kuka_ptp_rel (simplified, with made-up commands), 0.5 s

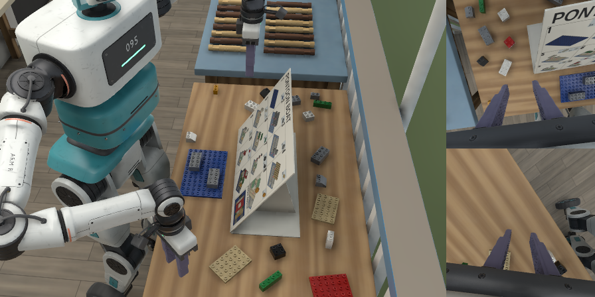R joints 65 61 -82 113 -106 82 -14, 400 -279 83, 0 0 -100, -92 40 0, 39. L joints 102 89 -96 132 95 -94 64, 306 357 227, 0 -1 -100, 35 -94 0, 50. Torso joints 392. Base. Camera 769 -745 1067, -32 63 -71, 90 44 -1

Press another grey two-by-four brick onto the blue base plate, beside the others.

R: PTP_REL {A1 0.01, A2 -0.04, A3 0.00, A4 -0.07, A5 0.03, A6 0.02, A7 -0.04}
L: PTP_REL {A1 -2.05, A2 10.42, A3 -11.12, A4 -10.49, A5 -9.46, A6 9.90, A7 -12.05}
